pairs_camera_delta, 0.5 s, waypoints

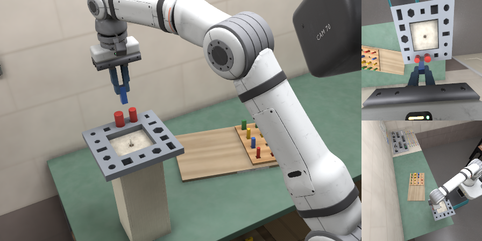R -150 -83 1081, 7 82 57, -91 29 -30, 14. Camera 1738, -7 -82 -56

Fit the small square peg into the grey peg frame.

position x=-48 y=+56 z=+3 rotation rx=-0.4 ry=-1.7 rz=-0.7 grip=-6
